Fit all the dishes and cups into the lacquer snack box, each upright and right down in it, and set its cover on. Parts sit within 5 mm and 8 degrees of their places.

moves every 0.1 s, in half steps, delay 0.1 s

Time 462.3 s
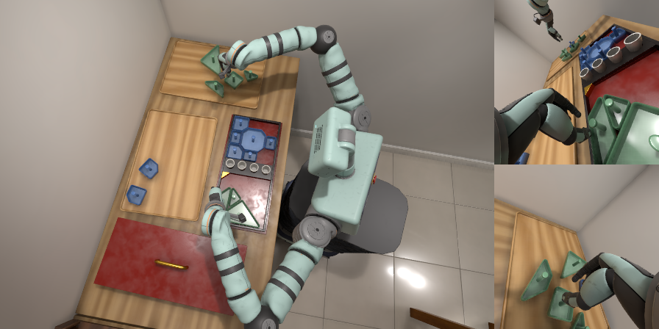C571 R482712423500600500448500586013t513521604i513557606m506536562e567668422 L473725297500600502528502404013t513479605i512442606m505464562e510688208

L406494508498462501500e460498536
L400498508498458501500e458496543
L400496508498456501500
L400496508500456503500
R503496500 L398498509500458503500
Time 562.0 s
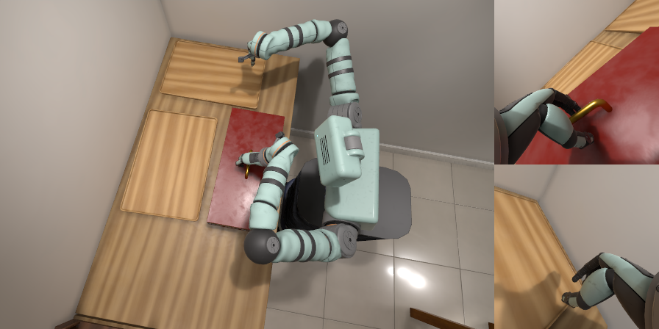C571 R508713439500600500482500598014t513521605i512558606m505537562e583678439 L505721330500600505600500499048t512491605i518430606m503430605e512664255

L499430480
L494426461499500498500
L492436437497500500500
L488456417496500501500
L485476411494500499500
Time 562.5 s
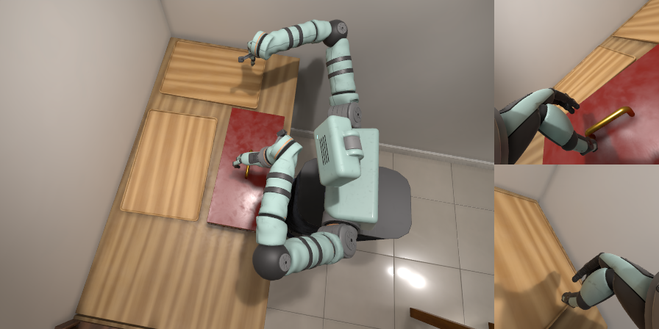C571 R508712439500600500482500598014t513521605i512558606m505537562e583678440 L503703316500600503600500499059t512496605i518425606m503425605e518660240

L486490418
L490496441496500498500
L495498465
L500498484
L502496493498498501500
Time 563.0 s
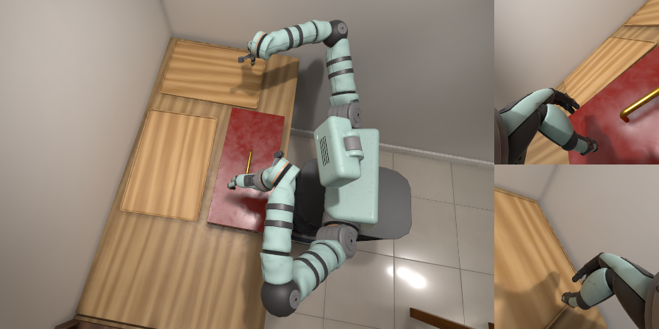C571 R508712439500600500482500598014t513521605i512558606m505537562e583678440 L500702303501600501600499499059t512497605i518425606m503425605e521664227

hold
L502498499
hold
hold
hold
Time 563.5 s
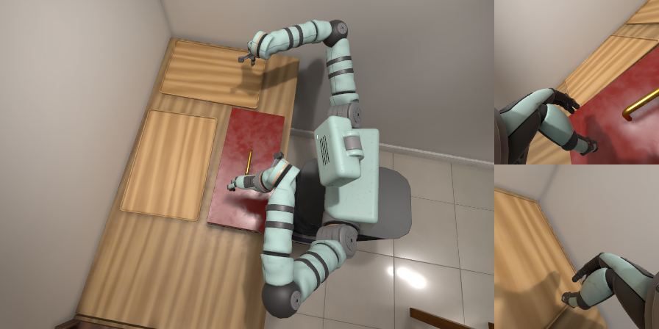C571 R508712439500600500482500598014t513521605i512558606m505537562e583678440 L500702302500600500600500500059t512497605i518425606m503425605e521663227

hold
hold
hold
hold
hold
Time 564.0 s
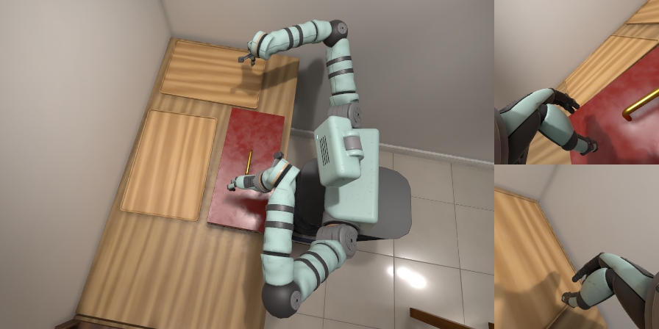C571 R508712439500600500482500598014t513521605i512558606m505537562e583678440 L500702303500600500600500500059t512497605i518425606m503425605e521663227

done
